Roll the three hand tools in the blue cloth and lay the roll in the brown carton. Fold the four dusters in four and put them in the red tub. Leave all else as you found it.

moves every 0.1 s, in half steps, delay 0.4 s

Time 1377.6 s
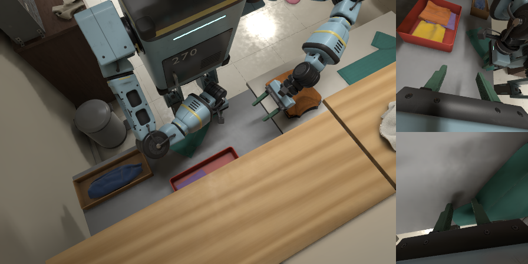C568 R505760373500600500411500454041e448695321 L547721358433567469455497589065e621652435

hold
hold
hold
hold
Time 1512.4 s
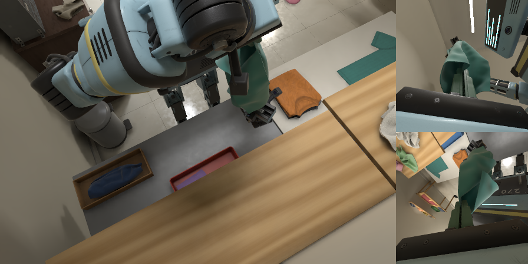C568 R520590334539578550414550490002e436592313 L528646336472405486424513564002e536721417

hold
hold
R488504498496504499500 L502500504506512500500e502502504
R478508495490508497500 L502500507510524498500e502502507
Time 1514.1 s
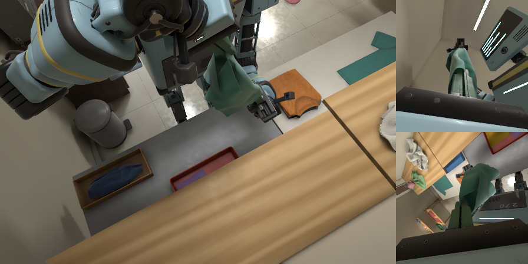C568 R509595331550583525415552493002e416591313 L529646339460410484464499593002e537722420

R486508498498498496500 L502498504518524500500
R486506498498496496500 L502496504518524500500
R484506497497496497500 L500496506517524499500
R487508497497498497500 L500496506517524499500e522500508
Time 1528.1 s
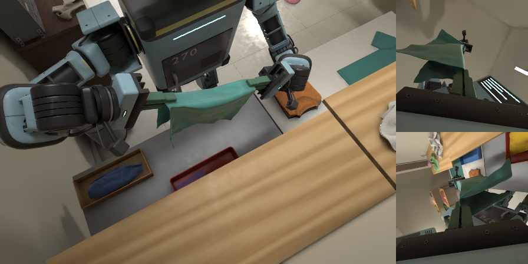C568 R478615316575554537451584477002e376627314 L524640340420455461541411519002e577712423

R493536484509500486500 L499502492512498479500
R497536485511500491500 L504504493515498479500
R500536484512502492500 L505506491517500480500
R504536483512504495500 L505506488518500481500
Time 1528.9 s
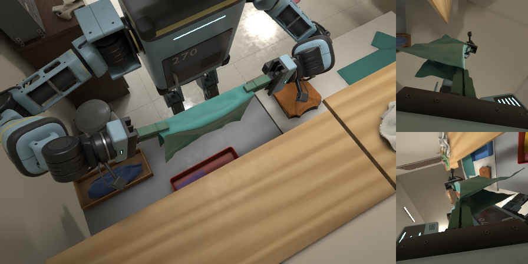C568 R473632308584532543469594490002e365637323 L522640336411491455510401501002e601691417

R508532481511502493500 L511506483517500483500
R505520488507500495500 L506504490511500491500
L503500497
R500500500
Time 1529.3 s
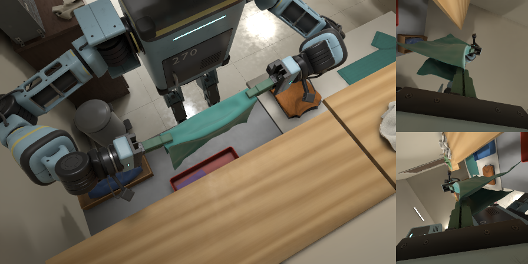C568 R475639304586525544473596499002e365640323 L524642332411509455497401486002e607681412

hold
hold
hold
hold
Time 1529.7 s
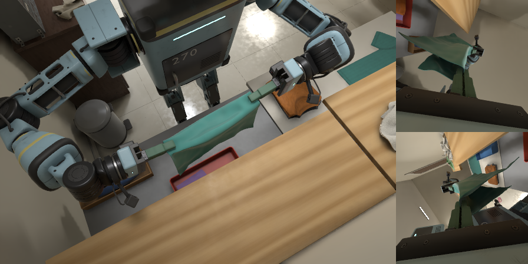C568 R476643301587521545475597503002e366642322 L525642330412518455491402480002e608675409

hold
hold
hold
hold
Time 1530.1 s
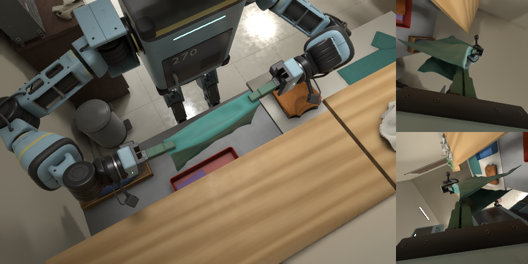C568 R476643301587521545475597503002e366642322 L525642330412517455491402480002e608675409

hold
hold
hold
hold
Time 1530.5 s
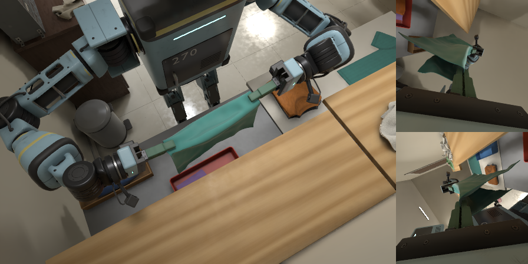C568 R476643302587521545475597503002e366642322 L525642330412517455491402480002e608675409

hold
hold
hold
hold
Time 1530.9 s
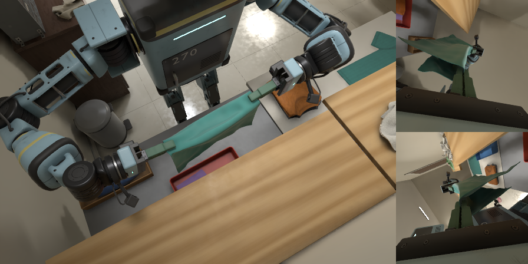C568 R476643302587521545475597503002e366642322 L525642330412517455491402480002e608675409

hold
hold
hold
hold
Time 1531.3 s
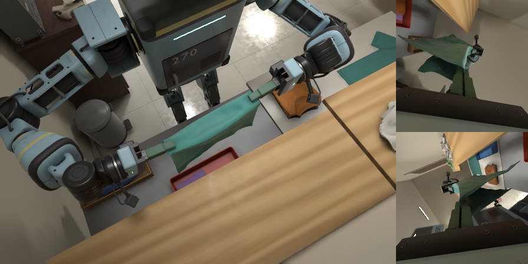C568 R476643302587521545475597503002e366642322 L525642330412517455491402480002e608675409

hold
hold
hold
hold
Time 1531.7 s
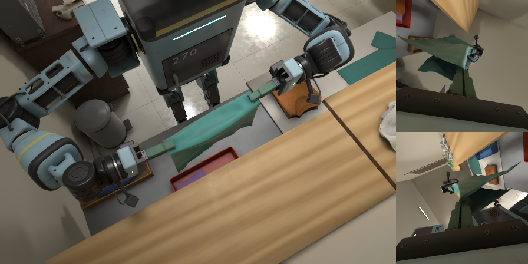C568 R476643302587521545475597503002e366642322 L525642330412517455491402480002e608675409

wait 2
R507500488505502504500 L505506488501500498500
R513502475508506509500 L511510478503500497500
R516504469508506512500 L515512473504500495500
R516504469508506512500 L515512473
R514504470509506511500 L513510475501500496500
R514504470508506509500e520490483 L512510476501500496500
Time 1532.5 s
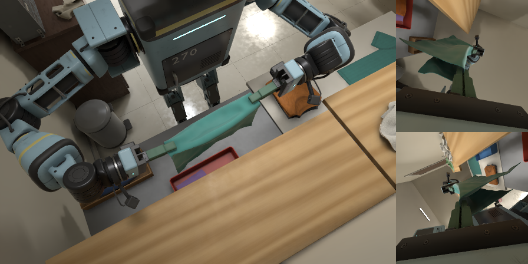C568 R477643300587522544473596506002e366642321 L526643329412518456490403480002e608675409

R514504470507506511500 L512508476501498496500
R514504470508506512500 L513508475504498495500
R516506472508506512500 L513508475504500495500
R516504469508508512500 L512508476502500494500
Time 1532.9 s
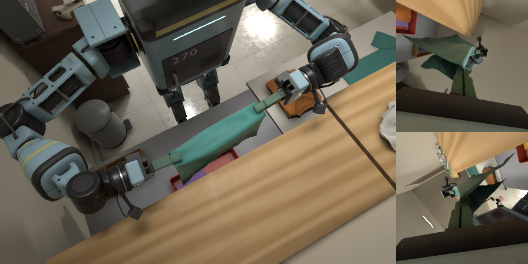C568 R480644293587526542465593513002e371642317 L529645323413522456487403478002e607675406

R516504469510508513500 L512506476504500493500
R516506472510508516500 L512504476504500493500
R516506472510510516500 L512506476505500491500
R514506470508510515500 L512506476505500491500
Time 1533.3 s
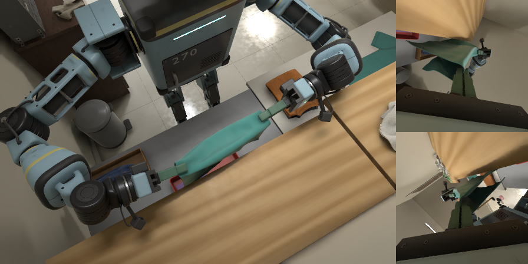C568 R483645287586531541459589519002e376640313 L531647318414525456485404476002e606674402

R514506470508508515500 L512506476504500493500
R514506470508508515500 L512506476504500493500
R516508472510510516500 L512508476505500491500
R516508472510510516500 L514508478505498488500
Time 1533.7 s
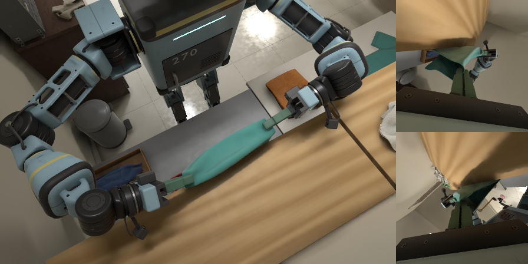C568 R487646280584539537450581530002e381638309 L534648312415532457478406473002e605671398

R516510472508510515500 L514510478505498488500
R516514472508510515500e529484488 L512512476506500487500
R515516473510510516500 L512516476507500485500
R512516473507510516500 L511516478507500485500
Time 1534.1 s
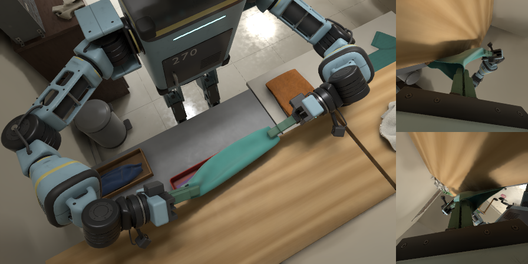C568 R490648274582546535443572539002e388636306 L537650307417538459473409470002e604668394

R512518476507510516500 L510518482507500485500
R512520476507510516500 L510520482507500485500
R511524478506510515500 L511520483509500484500
R510526482505508512500 L509522486509500484500
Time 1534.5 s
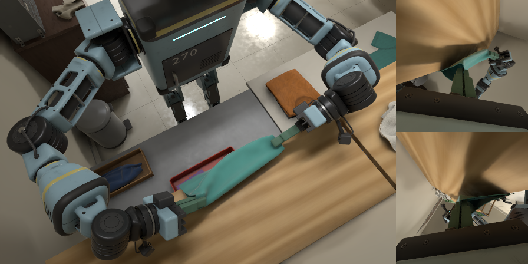C568 R494651268578553533438562548002e394633303 L539653302422548460464413466002e602663390

R505516488504504508500 L505514491506498490500
Le500490500
R500500500
hold
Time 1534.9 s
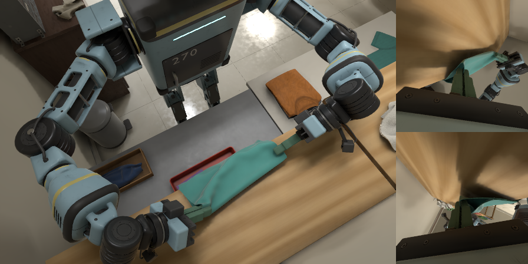C568 R496656263574560530435552555002e401632301 L541657298428559464454420461002e600659385

L502502501500500500500
hold
hold
hold
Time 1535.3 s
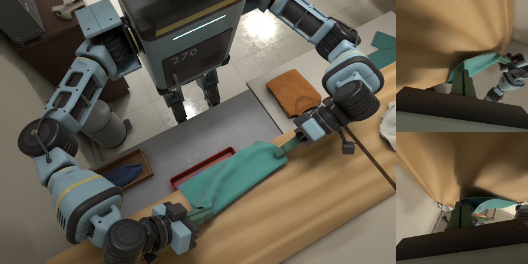C568 R497657262573562530434550556002e403632300 L542658297430562464452422460002e600657384

hold
hold
hold
hold
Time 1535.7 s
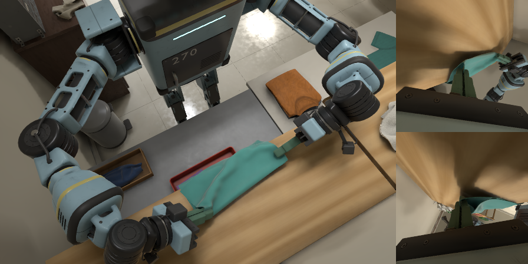C568 R497657262573562530434550556002e403632300 L542658297430562464452422460002e600657384

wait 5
R499500504 L494492510
R499500507 L488486521499500502500
R496498507 L488486521
R498498506 L490490518500500503500
R499500504 L491492514499502504500
R500500503 L494498508
L497502503500500500500
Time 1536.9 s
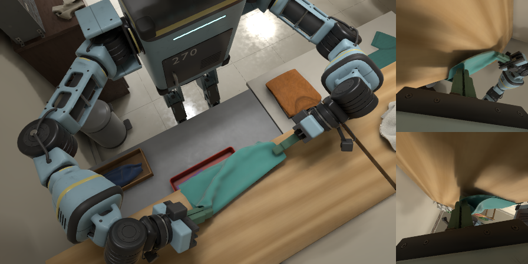C568 R497657263573562530434550556002e402632300 L540657299430561464452422460002e601657385

R500502500 L499508502501500496500
R500504500 L500516500502500494500
R500504500 L500522497504500493500
L501516498
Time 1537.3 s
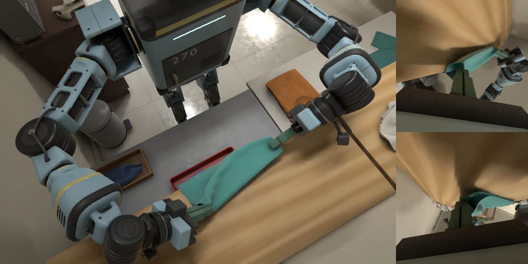C568 R497657264573562530434550556002e401632301 L538655302428560464454420461002e602658387

R500502500
hold
hold
hold
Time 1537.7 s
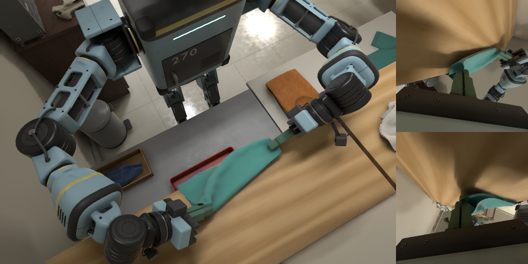C568 R497657264573562530434550556002e401632301 L538658302430562464451422460002e601658387

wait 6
R507500495502498501500 L500500500500498500500
R511502491 L500500500500496500500
R513502487504498501500 L501502498500494500500
R514500486504496501500 L500502500500494500500
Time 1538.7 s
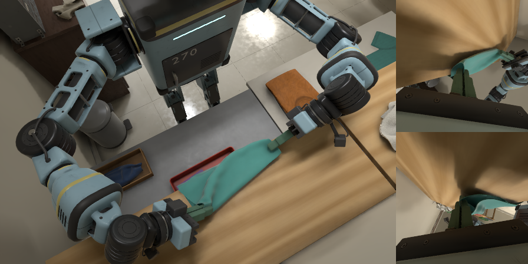C568 R497658264573562530434550556002e401632301 L538659302431563465450423460002e601658387

R514500486503496503500 L500500500500494500500
R513502487503498503500 L500500500500494500500
R513502487503498503500 L500500500500496500500
R514502486502496501500 L500500500500496500500
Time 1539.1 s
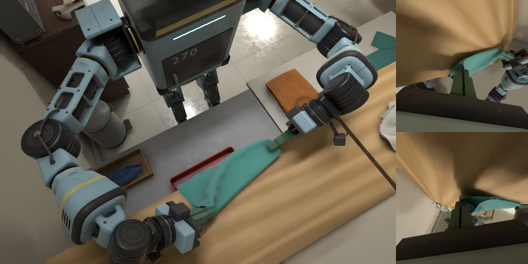C568 R498658262572562532433549556002e405632299 L538659302432563463451423459002e602658387

R514500486502496501500 L502500501500494500500
R515502489503498503500 L502500501500494500500
R508502494502498501500 L500500500
hold
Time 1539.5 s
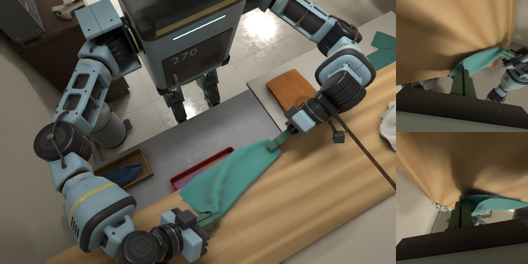C568 R502658259570562536431546556002e413632298 L538659302433563460453423456002e602659388

R498500499
hold
hold
hold
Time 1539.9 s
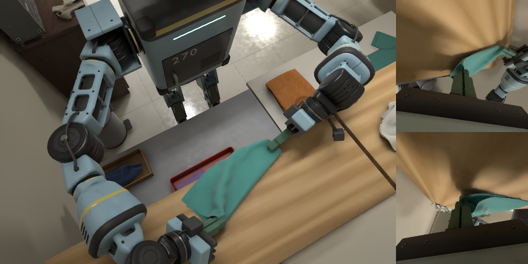C568 R505659257568562539429545555002e420633297 L538659302435563458455423455002e603659389

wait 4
L500500500500500500516
hold
hold
hold
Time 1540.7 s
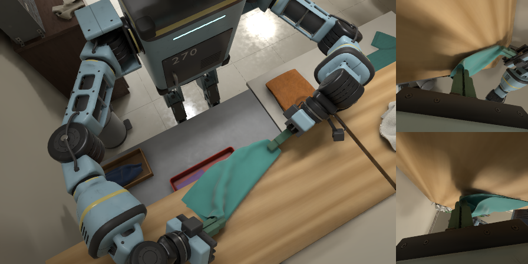C568 R504659257569562539429545555002e420633297 L538659302435563458455423455002e603659389

hold
hold
hold
hold
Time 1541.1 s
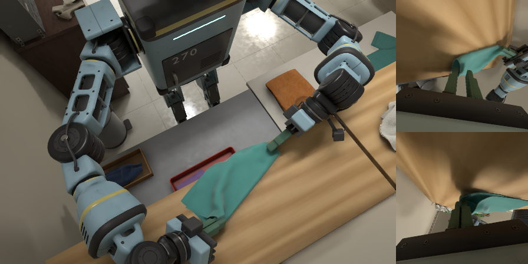C568 R504659257569562538429545555002e420633297 L538659302435563458455423455018e603659389

L507494504
L514490509
L517488511
L517488511
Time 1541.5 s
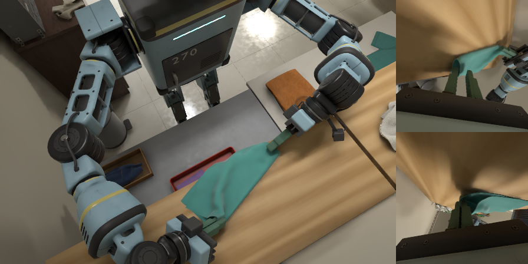C568 R504659257569562538429545555002e420633297 L538659302435563458455423455018e603659389

L518488510
L515488510
L515488510
L515488510
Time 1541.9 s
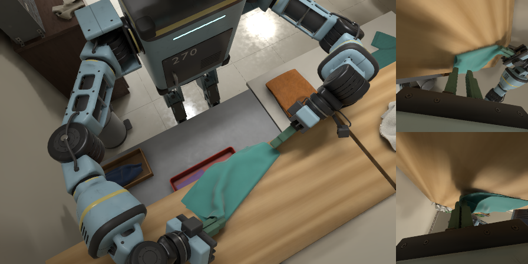C568 R504659257569562538429545555002e420633297 L541657304435563458455423455018e604658390

L510494506
hold
hold
hold
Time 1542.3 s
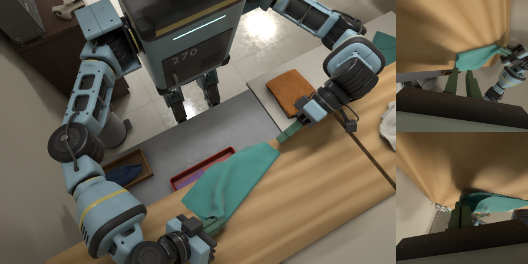C568 R504659257569562538429545555002e420633297 L545655306435563458455423455018e606657392

hold
L498484530493500505540e518500528
L496472557487500510540
L496472564484500513535
L489480556483502514500
L484492544479502516500
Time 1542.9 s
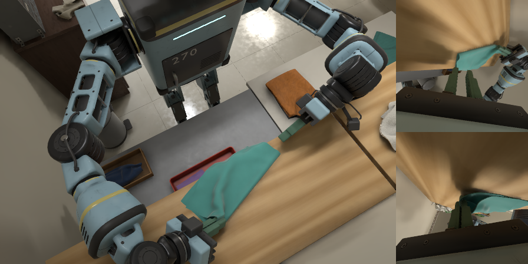C568 R504659257569562538429545555002e420633297 L546654307435563458455423455018e606657393

L479502534476502519500
L476510535475502521500
L476516535475502521500
L479524532475502521500
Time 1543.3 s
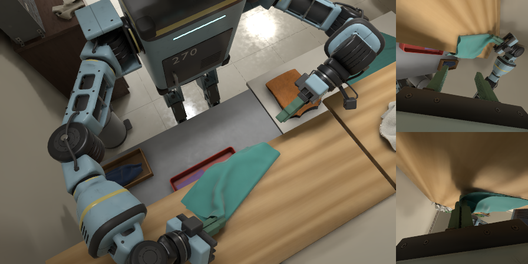C568 R504658257569562538429545554002e420633297 L545649318431553452461416463060e612660406

L480528527474504522500
L482528521474504522500
L483528517473502519500
L488528511473498517500
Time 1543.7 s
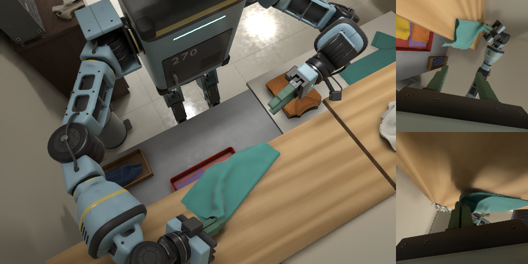C568 R504659257569562538429545555002e420633297 L539651327423531444475405482060e613671418

L489526507472498515500
L489526504470496511500
L492528501469494508500
L492530501468494507500
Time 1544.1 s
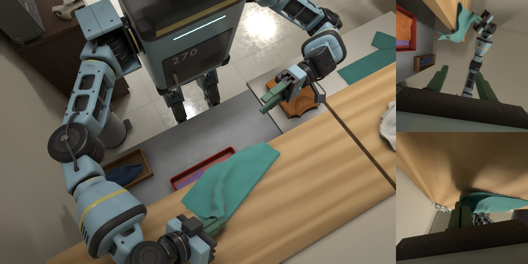C568 R504659257569562538429545555002e420633297 L536657332419507442490401502060e608685429

L490532499468494507500
L490530499468494507500
L490530499468494507500
L492530501469494508500
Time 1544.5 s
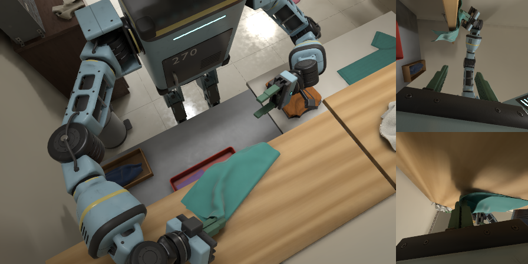C568 R504659257569562538429545555002e420633297 L534663333421486440499403524060e596700435

L492530501469494508500
L494530500468492507500
L497528497469490506500
L499530492471486504500
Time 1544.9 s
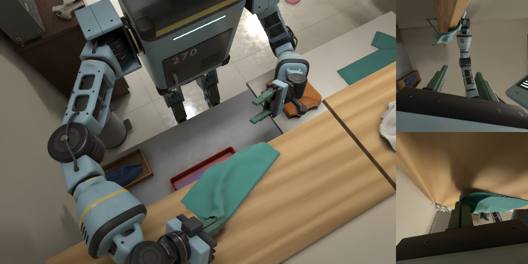C568 R504659257569562538429545555002e420633297 L532670333425467442502412547060e577715438

L503532487473482501500
L506532484473482501500
L510530479473482501500
L509526476473482501500
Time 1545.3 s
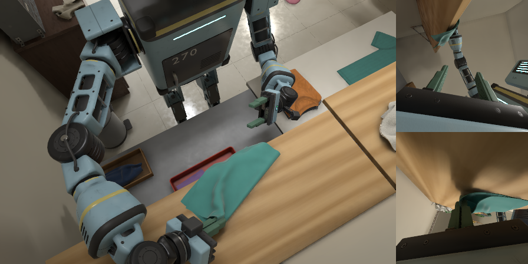C568 R504659257569562538429545555002e420633297 L531676333430452447504424565060e558721437

L509524476473482498500
L509516476474480497500
L506510477477478496500
L505506478480478493500
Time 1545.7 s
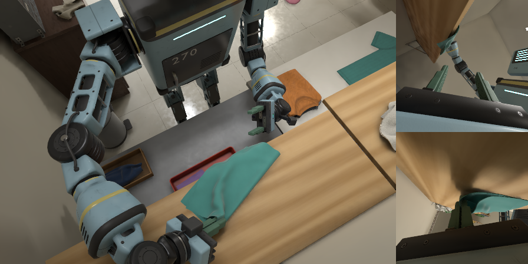C568 R504659257569562538429545555002e420633297 L532683330439438451494441581060e546723432

L505506478481476489500
L505504478482476487500e496494476
L504504477483476489500e504494480
L502502476483476489500e502494478
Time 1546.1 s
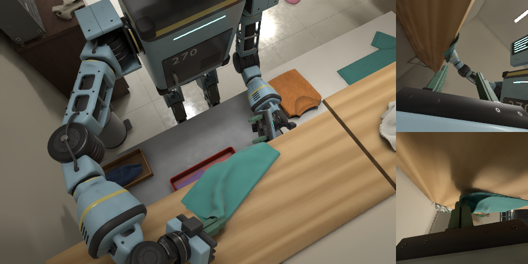C568 R504659257569562538429545555002e420633297 L534687324445430455480459589060e540723423

L502502478483476489500
L503502487490486494500
L501500496497496497500
hold
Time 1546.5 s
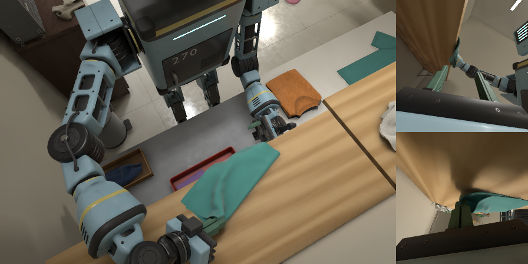C568 R504659257569562538429545555002e420633297 L535688320447428455463472589060e538721417

hold
L492496488502498504494
L484490476501498508500e492496488
L479486475501498508493e502496488
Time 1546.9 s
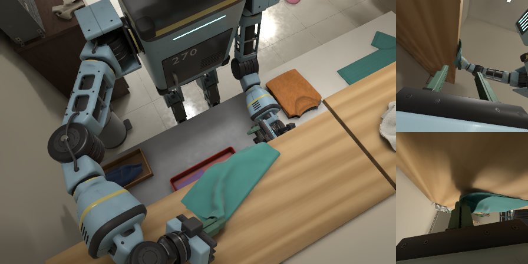C568 R504659257569562538429545555002e420633297 L535689317449427455450483585060e538720414

L482486477500498506500e505498491
L483482480e502496488
L483480483e503496490
L483476483e502496491
